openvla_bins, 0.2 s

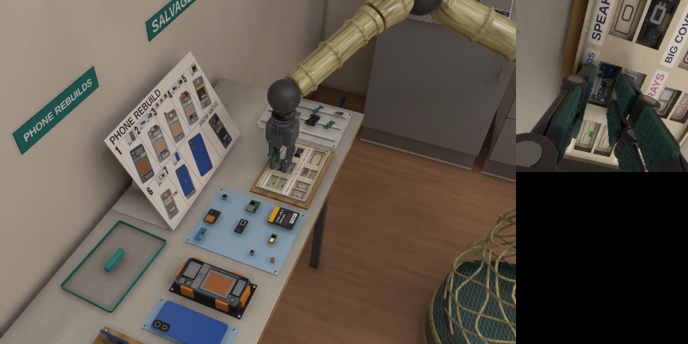R 67 -31 1484, 0 71 70, 92 28 -28, 24. Base. Camera 1904, 0 -71 -70

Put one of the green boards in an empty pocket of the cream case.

127 115 125 129 128 128 61 128 128 128
